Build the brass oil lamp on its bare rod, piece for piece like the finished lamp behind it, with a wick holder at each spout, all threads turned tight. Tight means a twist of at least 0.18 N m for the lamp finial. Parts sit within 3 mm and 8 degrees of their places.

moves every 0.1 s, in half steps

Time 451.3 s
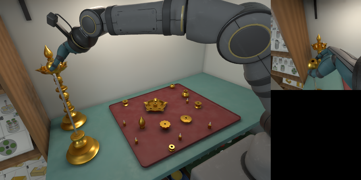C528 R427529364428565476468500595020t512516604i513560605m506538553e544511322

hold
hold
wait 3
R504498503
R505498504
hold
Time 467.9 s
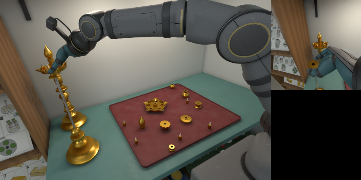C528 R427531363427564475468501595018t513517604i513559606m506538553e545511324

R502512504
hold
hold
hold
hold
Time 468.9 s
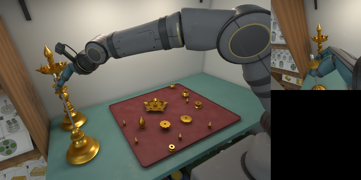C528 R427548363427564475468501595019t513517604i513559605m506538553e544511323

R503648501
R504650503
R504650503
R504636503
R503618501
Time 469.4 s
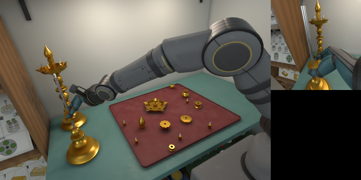C528 R427576363427564475468501595019t512517604i513559605m506538553e538516322

R503588501
R503562501
R503536501
hold
hold
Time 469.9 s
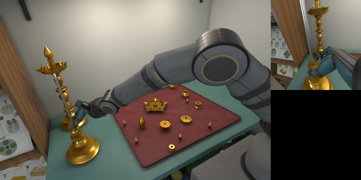C528 R427586363427564475468501595019t512517604i513559605m506538553e533520322

hold
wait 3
R502500504
hold
hold
hold
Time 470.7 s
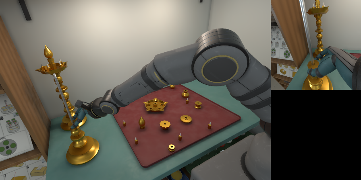C528 R427587363427564475468501595019t513517605i513559605m506538553e533521322

Rt500506499i501494499
Rt499500500i500500501
Rt500499500i500501500
Rt500499500i500501500
Rt500498500i500502499
Rt500497500i500503500
Rt500492500i500509500m500499503
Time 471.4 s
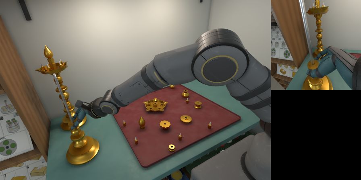C528 R427587363427564475468501595024t513513605i513563606m506538553e533521322

Rt500488500i500513500m500499506
Ri500512500m500499506
Rm500500505
Rm500500504
hold
hold
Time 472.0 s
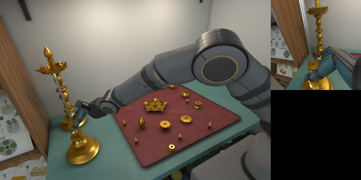C528 R427587363427564475468501595042t513502605i513577606m506536562e533521322

hold
R511488503
R525470509
R547452522
R570444539500502500500
R587456559500506500500
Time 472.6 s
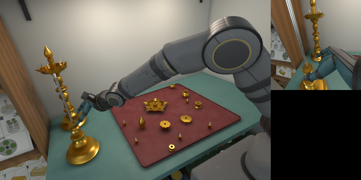C528 R434580367427564475469501595042t513502605i513577606m506536562e539516323

R602478577500512500500
R608500589500518500500e547468515
R610516597500522500500
R611522599500524500500
R612526603499526498500
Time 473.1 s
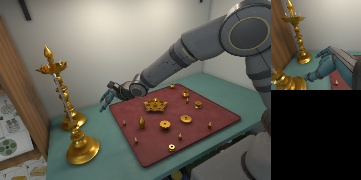C528 R454581384425564485481500598042t513502605i513577606m506536562e548509327

R612526603499528498500
R612528603499530498500
R612528603500530500500
R612526603500530500500
R612526603500530500500
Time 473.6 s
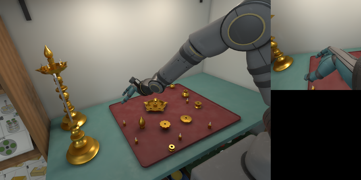C528 R476586404423564499500501600042t513502605i513577606m506536562e552508331

R611526601500532500500
R611528601500532500500e496510525
R612528600500534500500e492514527
R613528598502534499500
R616526594502536499500
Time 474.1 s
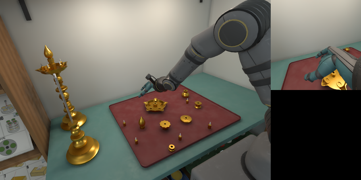C528 R497592423425564516521500598042t513502605i513577606m506536562e552510337

R620526589500538500500
R627526581500540500500
R631524572500540500500
R635524563499542498500
R639522554499542498500
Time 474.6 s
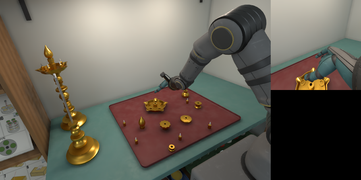C528 R522596438432564535546501589042t513502605i513577606m506536562e552513343

R641522545500544500500e492514518
R646520536502544499500e490516515
R646520529502546499500
R647520526502548499500
R646520525500550500500
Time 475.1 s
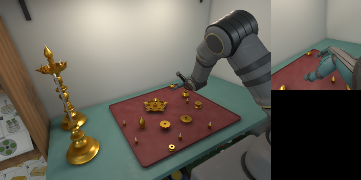C528 R550600445445564554570500572042t513502605i513577606m506536562e551515346

R633534525499546498500
R609556529499538498500
R575570529499528498500
R542574527
R517560518500510500500
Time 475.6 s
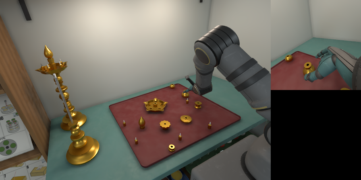C528 R568611450458565563583500555042t513502605i513577606m506536562e549524355

R503538510e481538520
R500518504e486520508
Re492510502
hold
hold
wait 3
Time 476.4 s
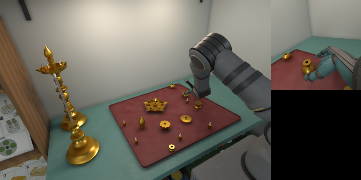C528 R568615451459565564584500554042t513502605i513577606m506536562e546529357

R495516512i500501500
R489532522t500505500i500497500
R486542528500498500500t500502500i500500499
R485540527i500499500
R489528517t500506500i500495500m500500499
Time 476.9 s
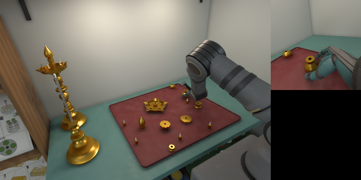C528 R566621455458565564584500555039t513504605i513576605m506536562e545534360

R494516510t500499500i500499500m499500500
hold
Rm500500501
hold
Ri500501500
hold
Rt500502500i500497500
Rt500504500i500495500
